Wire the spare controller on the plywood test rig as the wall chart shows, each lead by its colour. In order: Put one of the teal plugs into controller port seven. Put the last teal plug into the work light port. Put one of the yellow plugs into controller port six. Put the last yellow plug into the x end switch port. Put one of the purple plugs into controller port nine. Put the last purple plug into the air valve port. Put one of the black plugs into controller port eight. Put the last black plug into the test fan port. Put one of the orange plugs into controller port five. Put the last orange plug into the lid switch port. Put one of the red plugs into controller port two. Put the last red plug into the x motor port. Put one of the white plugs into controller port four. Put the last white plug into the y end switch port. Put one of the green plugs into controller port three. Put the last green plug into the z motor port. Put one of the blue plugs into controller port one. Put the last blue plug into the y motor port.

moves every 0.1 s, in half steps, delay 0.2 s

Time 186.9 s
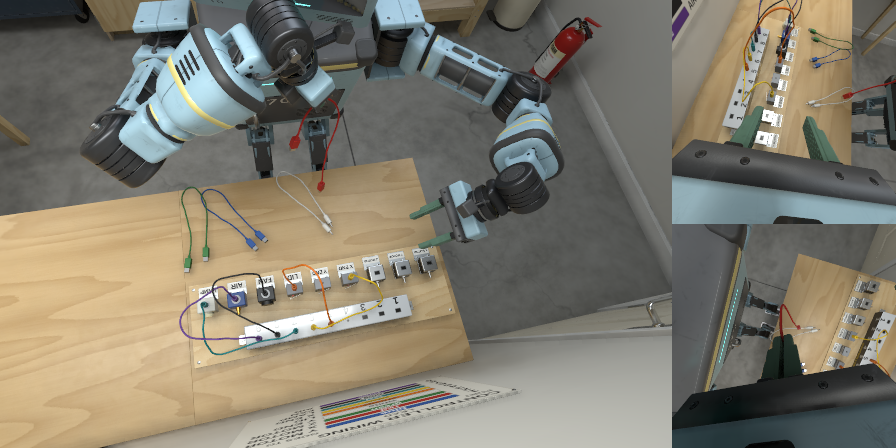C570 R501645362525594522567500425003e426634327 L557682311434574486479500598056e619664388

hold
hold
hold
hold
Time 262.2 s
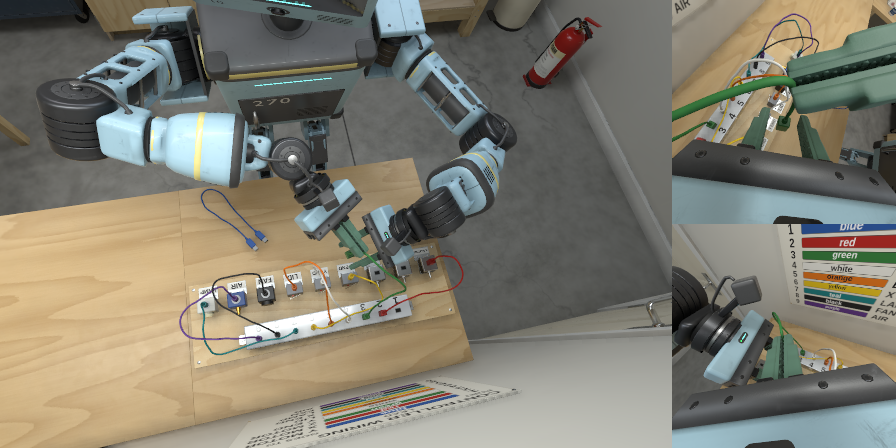C570 R525663295563550441432500427003e414623333 L519687299432571480456483588039e601675367

hold
hold
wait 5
R500500500500500500521
R500498503 L503500500501498498500
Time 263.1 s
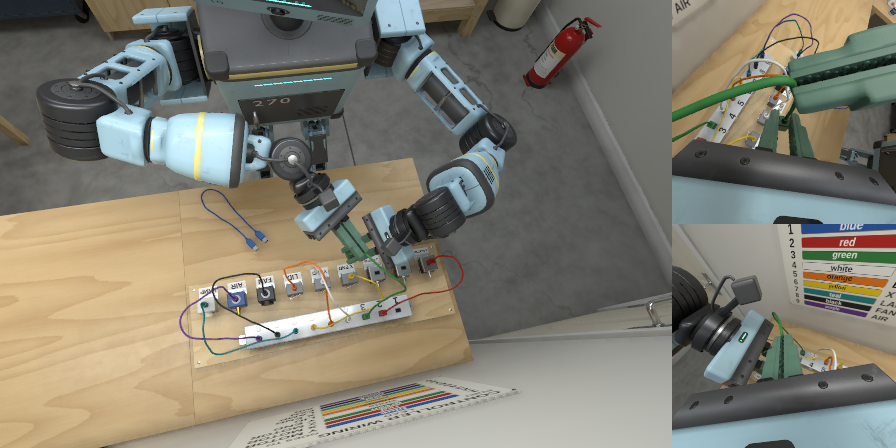C570 R525663295563550441432500427003e414623333 L519687298432571480456482588015e601675366

R491494509497498505500 L513502502502488494500
R481490516494494513500 L528506502504474488500
R464488531488484524500 L548516504507458483500e530472526
R446494538483476535500 L563528505507444480500
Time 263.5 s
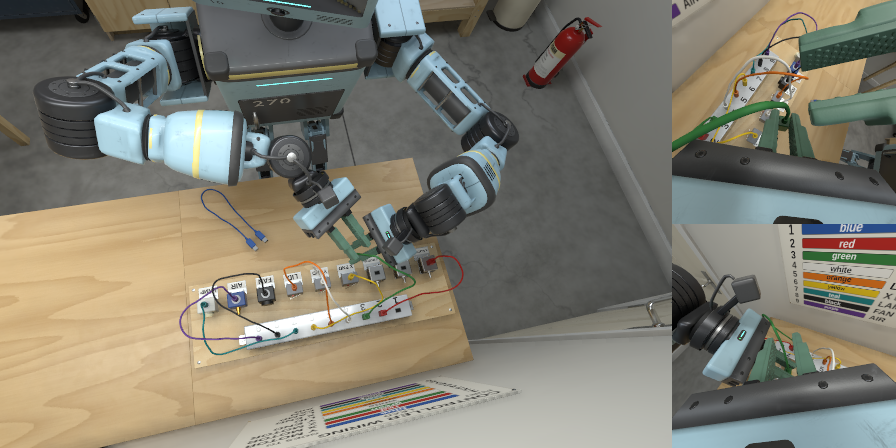C570 R523662296562551441433497426024e414623333 L522688299436573477450483585015e602674367

R438514540480468547500 L565542504502436480500
R437536534478460553500e456498513 L558554501498434482500
R441548529478456553500e458510505 L548562497492434487500
R440554526478454553500e461522497 L539566496488434489500
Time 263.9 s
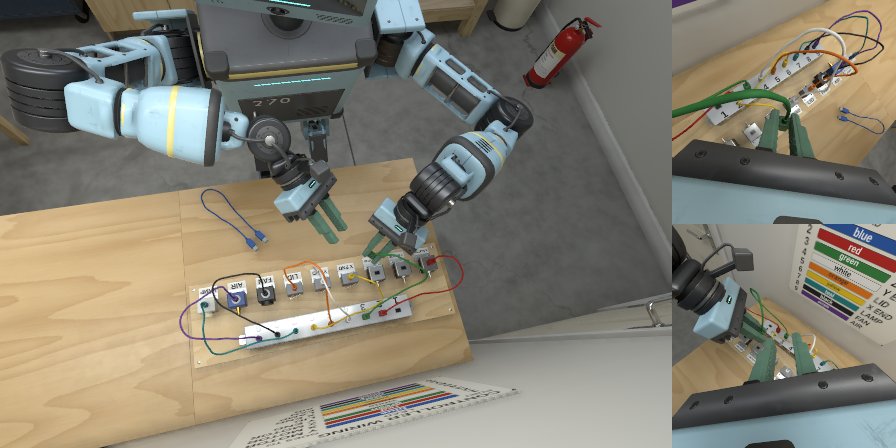C570 R512663304558560445453469417024e406616339 L534695300461582457418491556015e609670374

R442552528477452550500e462522498 L534566497482436495500
R441554529480450549500 L527566497478438497500
R442552528481450548500 L521564495474444499500
R442554528482448546500 L515566496474452502500
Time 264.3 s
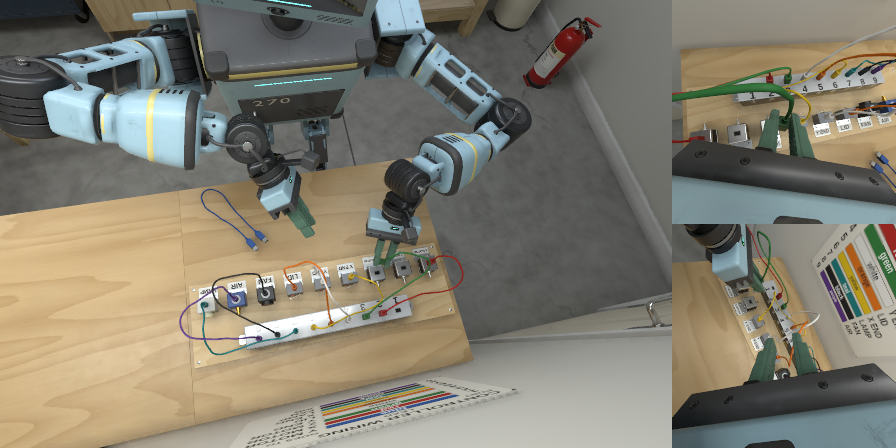C570 R499675310551572453500445416024e397620339 L543709299493577437401500512015e611674377

R443554529485446546500 L511560498481468503500
R442552528486444544497 L506552499487484501500
R443552529487442542500 L503538500496492499500
R442556530491440540500 L501524498
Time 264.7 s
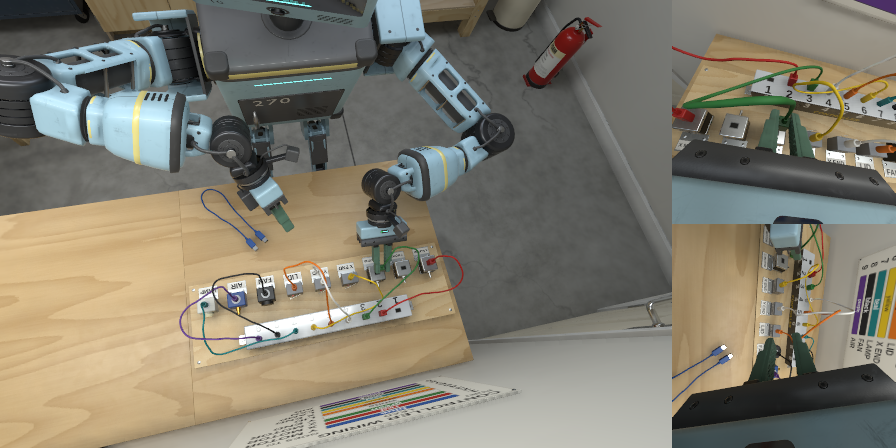C570 R486686316541582461550444434024e390622340 L546723299513566426402498482015e607685375

R442554528492438539500 L501510498500500500500
R442554528494438537500
R443554529495436535500
R443554529496436534500e478518504
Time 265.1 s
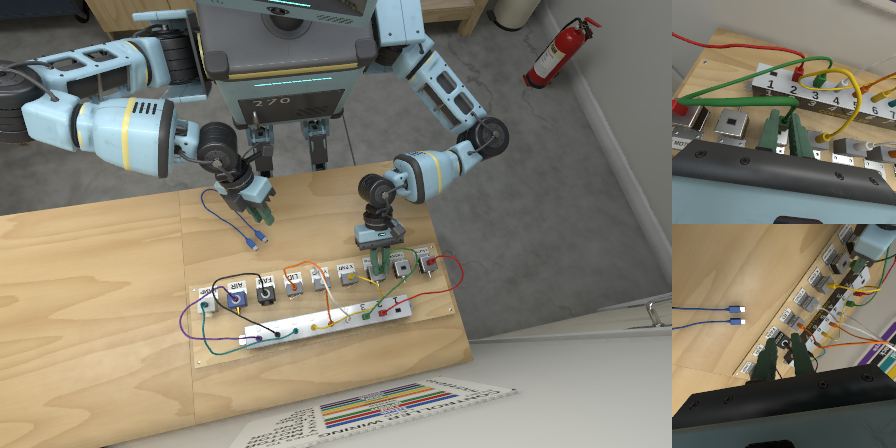C570 R474698322531591471587461470021e383627341 L546727298514565426402498480015e606689376

R445554530498434530500
R445554530501434530500e473542496
R443556529503434527500
R444556527504432525500
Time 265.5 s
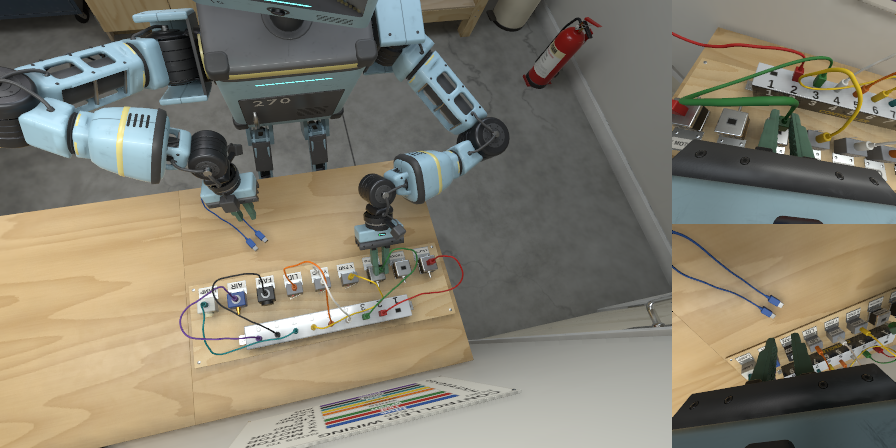C570 R461710329520596481597483517021e378632342 L546727299514565426402498480015e606689376

R446556528506432523500
R449556528507432522500
R455552522509436519500e485540497
R463548518511446515500e492536494
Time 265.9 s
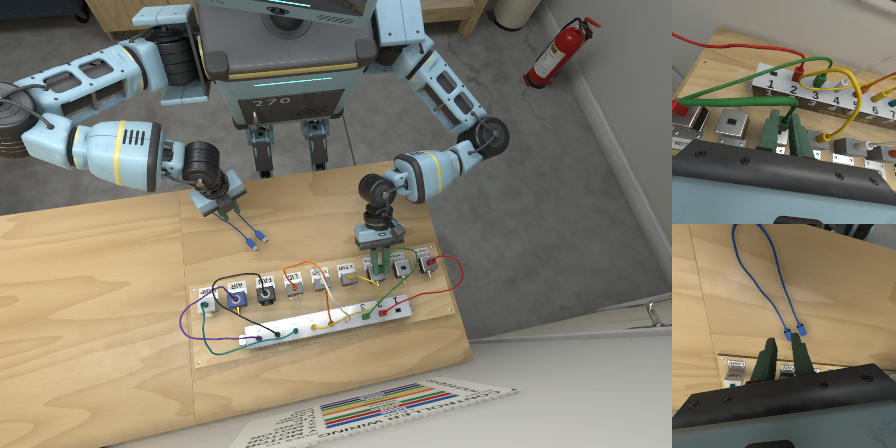C570 R450722334509599492578498562021e373641342 L546727299514565426402498480015e606689376

R478536511508462510500e499522494
R488522506503476507500
R496510502500488503500
hold
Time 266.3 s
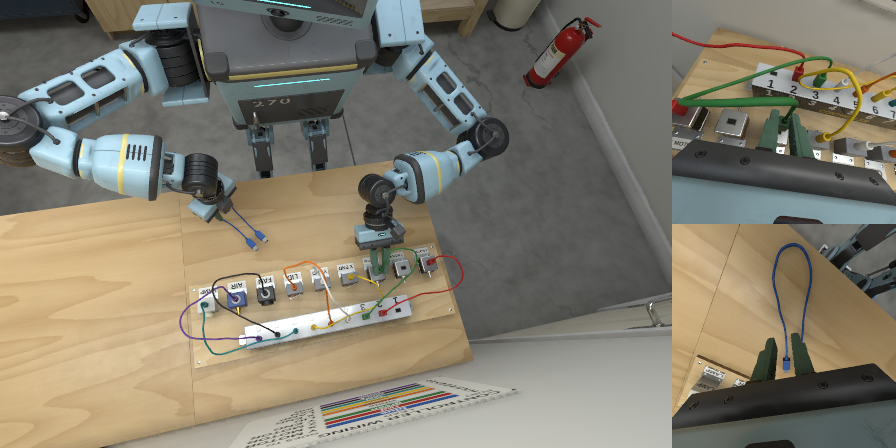C570 R443731338501600499551500586021e371648341 L546727298514565426402499480015e606690376

hold
hold
L500504503
L502508504
L503512502501500498500
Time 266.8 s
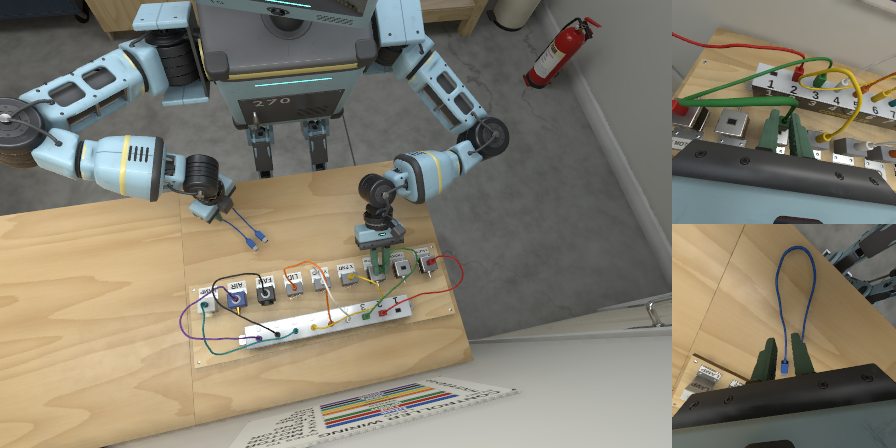C570 R442732338500600500549500587021e371648340 L546727299514565426402498480015e606689376

L500514500
L498512499
L500510500
L500508500e502496501
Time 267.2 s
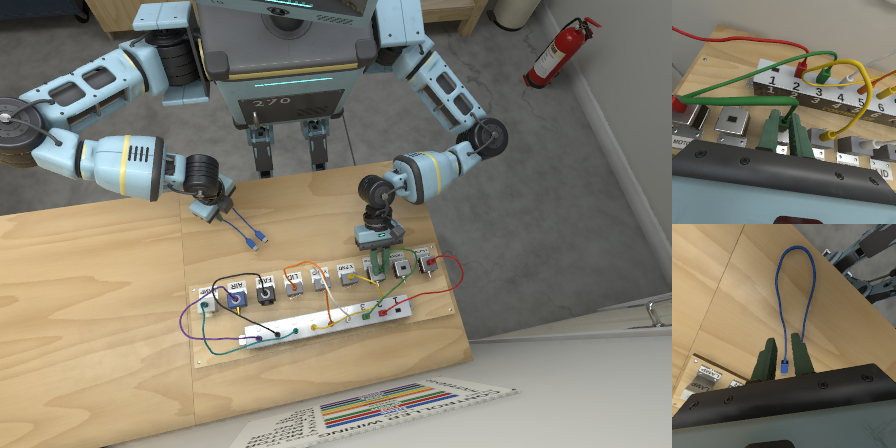C570 R443732338500600500549500587021e371648340 L546730299515566426402499480015e606690376

L500510500
hold
hold
hold
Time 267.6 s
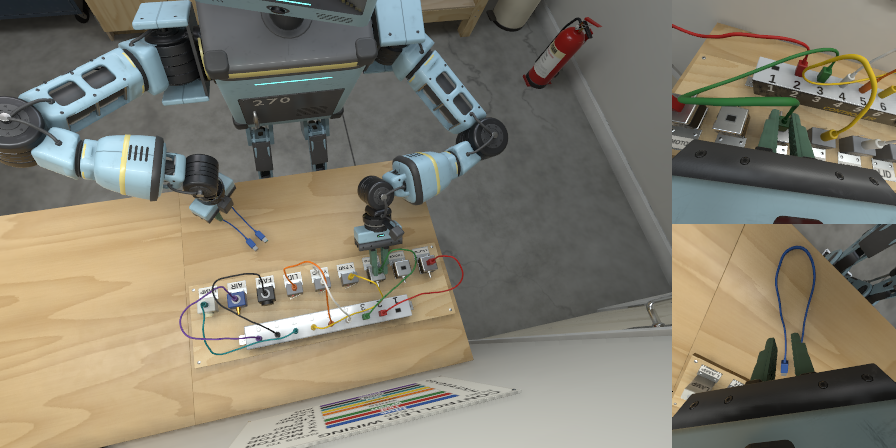C570 R443732338500600499549500587021e371648340 L546731299515565426402499480015e606690376

L500510500
L500514500
L498518499503500502500
L498524499
L498528499504502501500
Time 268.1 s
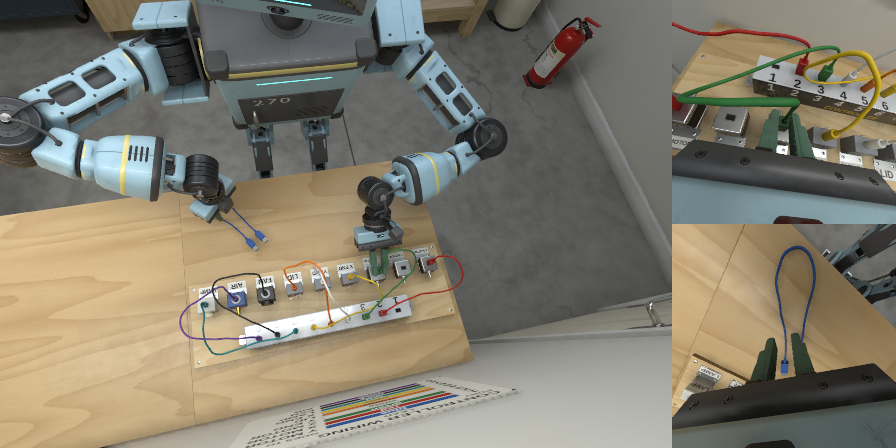C570 R443732338500600500549500587021e371648340 L546732299515565426402499480015e606691376

L498530499
L500524500
hold
L500516500503500502500
